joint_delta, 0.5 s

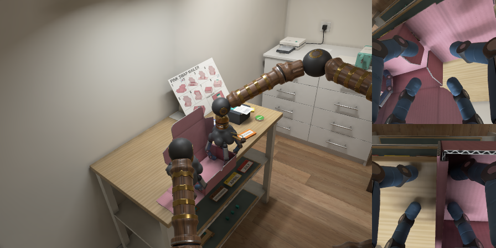R joints 24 99 -116 80 103 -68 6, 779 -130 822, 0 -4 -100, 70 71 -3, 73, tips 0 -46 179, 46 0 179, 0 46 179, -46 0 179. L joints 46 60 -69 105 62 -90 -31, 754 159 896, 29 -30 -91, -15 92 -36, 71, tips 0 46 179, 45 0 179, 0 -45 179, -45 0 179. Torso joints 229. Base. Camera 172 698 1683, 60 -59 -54, -74 -67 -10

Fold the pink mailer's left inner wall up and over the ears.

R482492482489488497514510t500501500i508512503m501510503r500500500 L604430450661350487672501t500500500i501500500m500499500r499500500 T498
